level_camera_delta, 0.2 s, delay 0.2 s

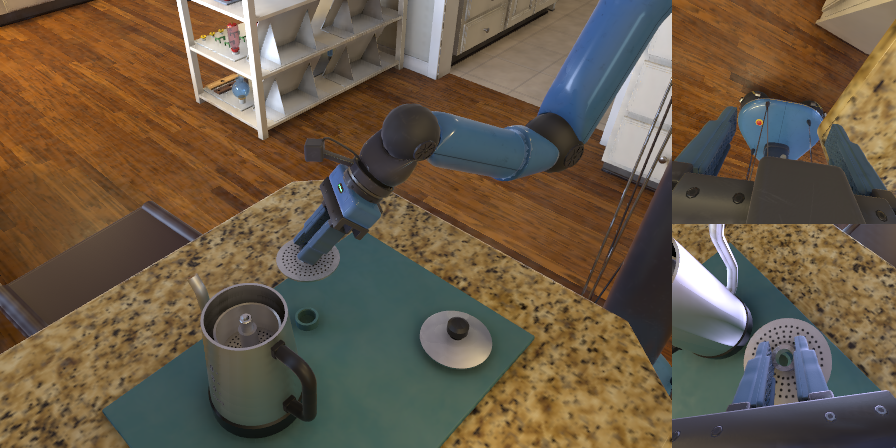R -48 562 594, -63 77 -14, -22 0 97, 23. L 503 648 332, 0 100 0, -88 0 48, 94. Base. Camera 1629, -1 66 75, 100 1 0

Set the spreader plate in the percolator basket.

R474426443500495500477 L500500500 B500500500
